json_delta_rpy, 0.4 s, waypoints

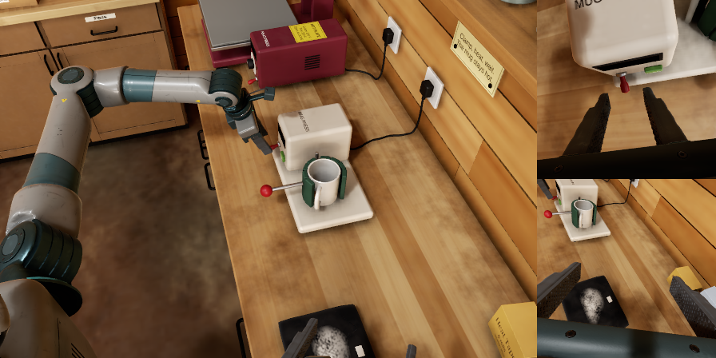R 542 -46 1233, 52 65 -56, 82 -55 12, 128. L 551 631 980, 35 18 -92, -1 -98 -19, 48. Camera 383 -273 1889, 12 64 -76, 97 -23 -4

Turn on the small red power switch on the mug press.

{"right": {"position": {"x": 0.3, "y": -0.3, "z": -0.1}, "rotation": {"roll": 0.1, "pitch": 0.0, "yaw": 0.0}}, "left": {"position": {"x": 14.9, "y": 7.8, "z": -37.1}, "rotation": {"roll": 0.6, "pitch": -0.3, "yaw": 0.0}}}
